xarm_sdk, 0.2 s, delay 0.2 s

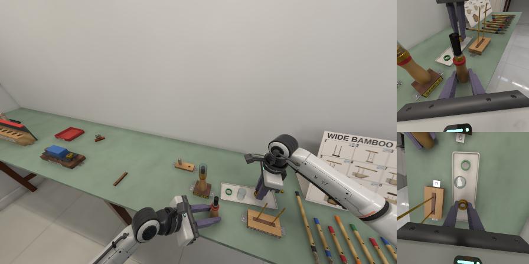R 491 -161 47, 0 0 -100, 100 -7 0, 26. L 379 9 24, 48 -68 -55, -82 -57 0, 34. Base. Camera 155 19 574, 78 18 -60, 22 -97 0
right.set_servo_cartesian([491.1, -161.3, 46.5, 179.9, 0.3, 86.3])
right.set_gripper_position(175)
left.set_servo_cartesian([379.4, 9.0, 24.3, -179.8, -56.4, -55.2])
left.set_gripper_position(227)
base.move(0.0, 0.0, 0.0)

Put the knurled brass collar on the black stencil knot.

right.set_servo_cartesian([458.2, -115.0, 110.1, 179.8, 0.3, 98.2])
right.set_gripper_position(117)
left.set_servo_cartesian([379.2, 9.9, 21.4, -179.6, -56.0, -55.4])
left.set_gripper_position(161)
